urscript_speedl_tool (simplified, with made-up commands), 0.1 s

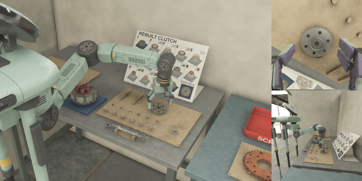R 138 810 1180, -4 98 17, -98 -1 -22, 92. Base. Camera 856, 1 53 85, 100 -3 0

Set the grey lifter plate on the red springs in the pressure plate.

speedl(in_tool([0.007, -0.001, 0.040, 0.00, 0.00, 0.00]), a=5)
rq_move(60)
set_base([0.000, 0.000, 0.00])
